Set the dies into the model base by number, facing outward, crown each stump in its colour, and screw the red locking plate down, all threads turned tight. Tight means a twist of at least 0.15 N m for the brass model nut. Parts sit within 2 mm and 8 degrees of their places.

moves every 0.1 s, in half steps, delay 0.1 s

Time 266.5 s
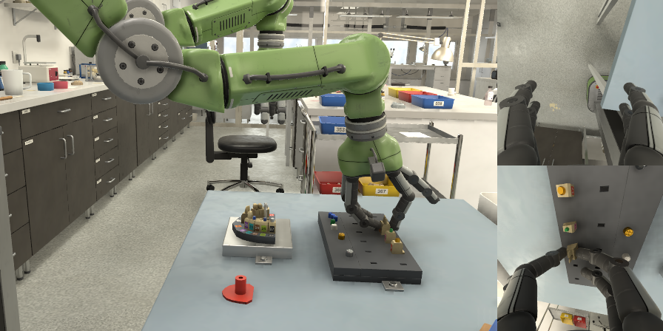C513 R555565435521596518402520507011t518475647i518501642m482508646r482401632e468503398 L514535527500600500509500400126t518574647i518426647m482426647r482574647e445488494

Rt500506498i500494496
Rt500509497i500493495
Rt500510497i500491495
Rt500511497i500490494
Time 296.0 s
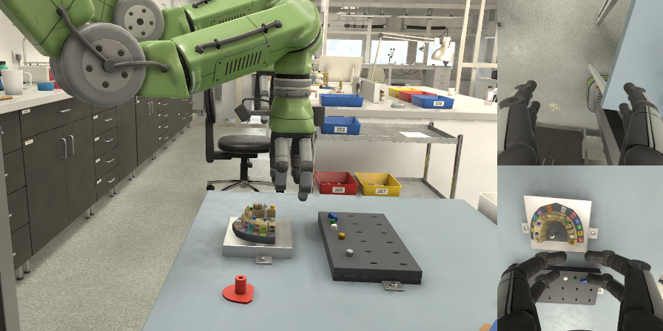C513 R520554442500600500490500599022t518476631i518514631m482516631r482461641e456504401 L514535527500600500509500400126t518574647i518426647m482426647r482574647e445487494

R532500511500436500500r500510495
R530500511501436498500t500501500r500509498
R526500510501434498500t500501500r500512499
R527498508501434498500t500497500i500499500m500499500r500504500
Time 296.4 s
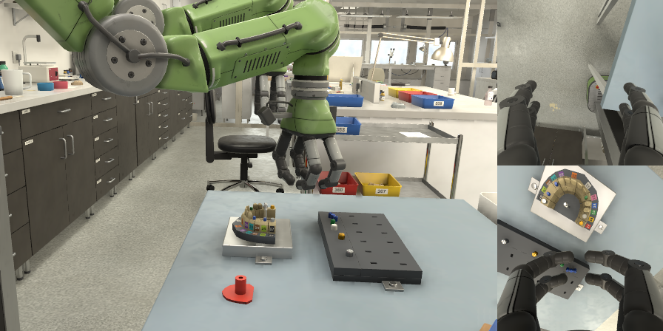C513 R527555444499600500447500585013t518485631i518514631m482514630r482474631e462501404 L514535527500600500509500400126t518574647i518426647m482426647r482574647e445487494

R527498508500436500500t500503498i500494497m500493497r500505498
R526500505500436500500t500501500i500501500m500500501r500502500
R526500505501436498500t500502500i500502500m500501500r500505500
R526500505501436498500t500501501i500503501
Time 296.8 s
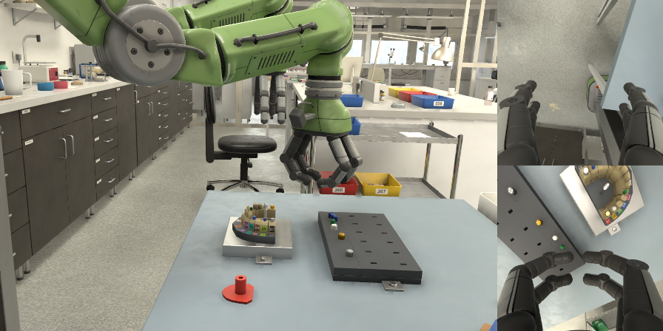C513 R533555446500600500415500552010t518485630i518511629m482511629r482481630e467498407 L514535527500600500509500400126t518574647i518426647m482426647r482574647e445487494

R524500503500438500500t500501499i500498499m500499499r500502499
R520500502500440500500t500501500i500500501m500501500r500502500
R516500501501452498500
R511500499504466499500t500500501i500502501
